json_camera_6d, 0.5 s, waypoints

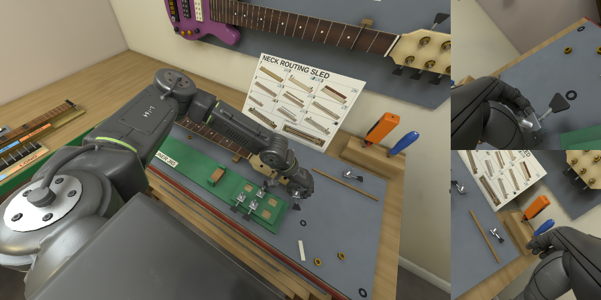R 489 127 352, 0 61 79, 18 -78 60, 81, tips 13 -10 103, 18 89 104, 3 90 105, -11 90 102, -24 88 86. L 232 142 580, 6 68 73, -97 -14 21, 20, tips 13 -22 104, 19 -55 105, 5 -55 105, -8 -34 49, -18 -34 44. Base. Head 33 52. Camera 616, 0 -61 -79
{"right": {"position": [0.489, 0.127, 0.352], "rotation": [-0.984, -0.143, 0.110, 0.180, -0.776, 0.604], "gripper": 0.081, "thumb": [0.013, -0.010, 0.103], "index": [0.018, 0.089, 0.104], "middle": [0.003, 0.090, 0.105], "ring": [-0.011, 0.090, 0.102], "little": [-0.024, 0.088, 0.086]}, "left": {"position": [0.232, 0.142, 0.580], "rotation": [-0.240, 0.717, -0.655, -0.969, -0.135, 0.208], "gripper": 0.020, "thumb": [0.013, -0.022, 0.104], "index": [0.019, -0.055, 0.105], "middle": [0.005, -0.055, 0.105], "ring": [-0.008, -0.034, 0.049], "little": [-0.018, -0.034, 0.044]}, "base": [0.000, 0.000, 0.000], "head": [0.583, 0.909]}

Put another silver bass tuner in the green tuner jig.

{"right": {"position": [0.488, 0.127, 0.352], "rotation": [-0.984, -0.140, 0.111, 0.179, -0.777, 0.604], "gripper": 0.081, "thumb": [0.013, -0.010, 0.103], "index": [0.018, 0.089, 0.104], "middle": [0.003, 0.090, 0.105], "ring": [-0.011, 0.090, 0.102], "little": [-0.024, 0.088, 0.086]}, "left": {"position": [0.131, 0.179, 0.541], "rotation": [-0.561, 0.508, -0.654, -0.825, -0.275, 0.494], "gripper": 0.006, "thumb": [0.015, -0.042, 0.098], "index": [0.019, -0.044, 0.102], "middle": [0.004, -0.044, 0.101], "ring": [-0.009, -0.035, 0.047], "little": [-0.018, -0.034, 0.044]}, "base": [0.000, 0.000, 0.000], "head": [0.566, 0.901]}
